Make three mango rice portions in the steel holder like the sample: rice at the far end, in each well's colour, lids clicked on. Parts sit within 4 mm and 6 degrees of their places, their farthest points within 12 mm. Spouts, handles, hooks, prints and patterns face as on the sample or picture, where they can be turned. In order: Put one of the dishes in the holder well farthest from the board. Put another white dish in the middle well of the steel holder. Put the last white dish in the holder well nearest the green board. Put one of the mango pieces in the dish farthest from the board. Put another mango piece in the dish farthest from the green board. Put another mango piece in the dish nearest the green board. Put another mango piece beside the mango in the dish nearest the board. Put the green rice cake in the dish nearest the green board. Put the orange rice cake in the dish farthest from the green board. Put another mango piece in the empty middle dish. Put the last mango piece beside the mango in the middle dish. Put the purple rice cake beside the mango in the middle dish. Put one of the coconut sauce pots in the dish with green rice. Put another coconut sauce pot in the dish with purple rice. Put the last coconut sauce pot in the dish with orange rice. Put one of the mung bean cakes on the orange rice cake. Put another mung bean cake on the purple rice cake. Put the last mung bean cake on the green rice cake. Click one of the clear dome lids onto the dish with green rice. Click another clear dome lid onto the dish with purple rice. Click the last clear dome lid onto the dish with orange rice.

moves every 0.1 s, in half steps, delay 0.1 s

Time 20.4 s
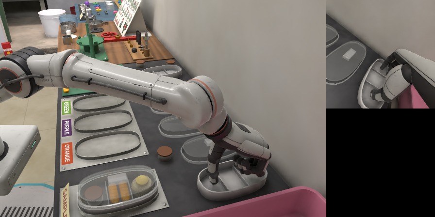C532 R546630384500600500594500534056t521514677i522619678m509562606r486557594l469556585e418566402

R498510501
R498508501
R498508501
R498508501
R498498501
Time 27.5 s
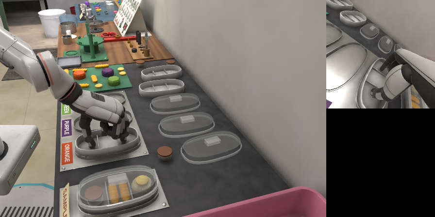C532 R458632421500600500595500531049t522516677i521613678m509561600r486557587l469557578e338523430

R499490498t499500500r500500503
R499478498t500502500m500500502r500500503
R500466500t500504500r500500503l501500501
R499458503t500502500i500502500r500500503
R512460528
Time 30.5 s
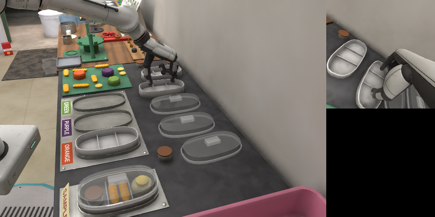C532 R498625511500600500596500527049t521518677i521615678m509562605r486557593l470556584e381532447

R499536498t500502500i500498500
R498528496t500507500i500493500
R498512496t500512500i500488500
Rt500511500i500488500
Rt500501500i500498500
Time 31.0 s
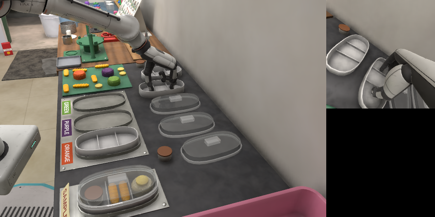C532 R498633510500600500596500527037t521526677i521606678m509562605r486557593l470556584e383533448

Rt501503499i501496499m500500498r500500498l500500499
Rt501507498i501492498m500500495r500500496l500500496
Rt501509498i501491498r500500496l501500496
Rt500510499i500490499m500500495r500500496l501501496
Rt500510499m500500496r500500496l501501496
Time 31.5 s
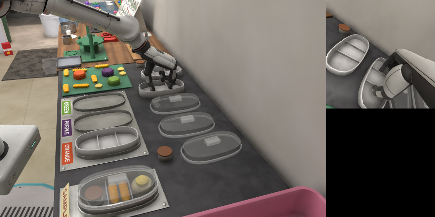C532 R498633510500600500596500527035t522527676i522605678m509562600r486557589l470556581e383533448

Ri501491499m500500496r500501496
Rm500500496r500501496l500501497
Rm500500496r500501496l500501497
Rm500500496r500501496l500501497
Rm500500496r500501496l500501497
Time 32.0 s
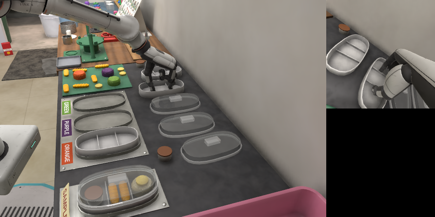C532 R498633510500600500596500527035t521527676i522604678m509562593r486558583l470558575e383533448

R497496499
Rm500501497r499502498l500501498
hold
hold
R497486497
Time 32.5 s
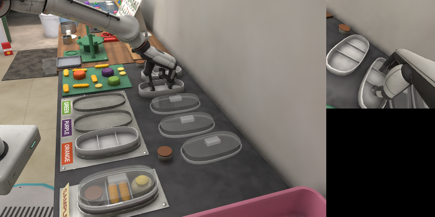C532 R498632510500600500596500527035t521527676i522604678m509563589r486560580l469559572e382533448

R497472497
R499456498
R496448495
R480442478
R462444455
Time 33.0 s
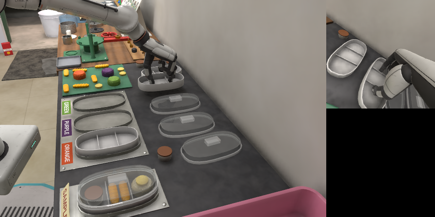C532 R497621509501600500596500527035t521527676i522604678m509563589r486560580l469559572e378530446

R445462436501498502500
R437484427
R432498422
R432498420
R432498422
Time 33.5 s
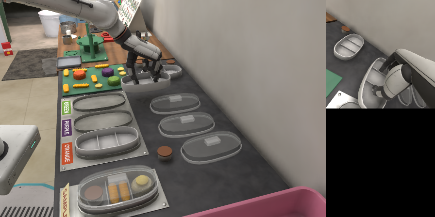C532 R482616492501600501596499528035t521527676i522604678m509563589r486560580l469559572e362524436

R432500420498498501500
R432500422
R432500420
R432504420
R435510423
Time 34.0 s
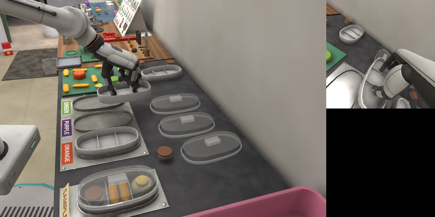C532 R461616468502600501596498529035t521527676i522604678m509563589r486560580l469559572e335523425

R438524426
R443536431497498503500
R457540449
R473538468
R489524485
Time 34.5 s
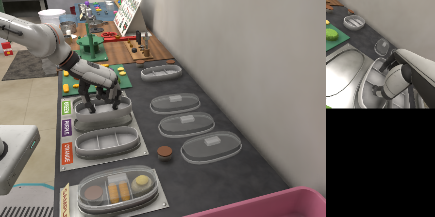C532 R448624454501600501596499529035t521527676i522604678m509563589r486560580l469559572e321526424

hold
R499500498
hold
hold
hold
hold
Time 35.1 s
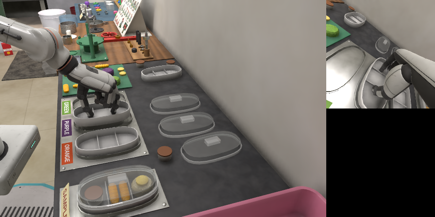C532 R448626453500600500596500529035t521527676i522604678m509563589r486560580l469559572e321526425

R502500499
hold
R500500500
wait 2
R499506498
R497512499
R497518499
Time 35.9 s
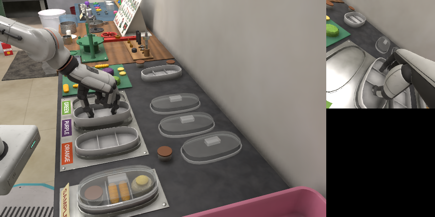C532 R448627453500600500596500529035t521527676i522604678m509563589r486560580l469559572e322526425

R499520498t501507499i500493499m500501500r500501500
R501518497t500502500i500498500m500501500
R502508499t500499500i500501500m500499500r500499500
R500502500t500499500m500499500r500499500
Rt500498500i500502500
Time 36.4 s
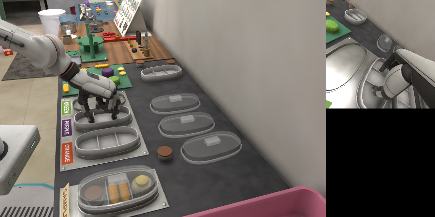C532 R448631453500600500596500529037t521526677i521605678m509564589r486560580l469559572e324525425

Rt500498500i500502500
Rt500495500i500506500m500500503r500500502l500499502
Rt500495500i500506500m500499508r500497504
Rm500499512r500498508l500499506
Rm500499510l502496506
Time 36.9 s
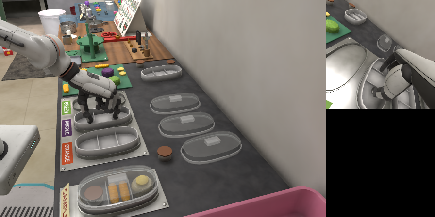C532 R448631453500600500596500529044t521521677i521611678m509562592r486559582l468558574e323525425

Rm500500508r500500504l501498508
R499498498r500500503
R499488498r500500503l500501504
R500478500m499500501r500500503
R500466500r500500503l501500502
